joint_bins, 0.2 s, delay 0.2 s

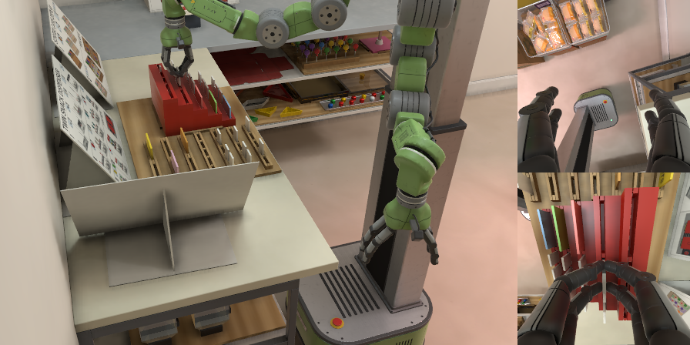R joints 20 14 42 60 113 157 92, 541 -368 1030, 0 0 -100, 100 1 0, 0, tips 19 -4 146, 18 7 146, -18 8 147, -18 -8 147. L joints 62 -30 69 71 125 141 -136, 244 506 971, 0 0 -100, 95 -32 0, 126, tips 18 74 147, 18 -74 147, -18 -74 147, -18 74 147. Torso joints 822. Base. Camera 840 1282 1872, -26 -76 -60, -95 32 2

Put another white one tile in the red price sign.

128 127 125 129 134 121 134 0 128 128 128 128 128 128 128 128 128 128 128 128 128 128 128 128 128 128 128 255 128 128 128 128 128 128 128 128 128 128 128 128 128 128 128 128
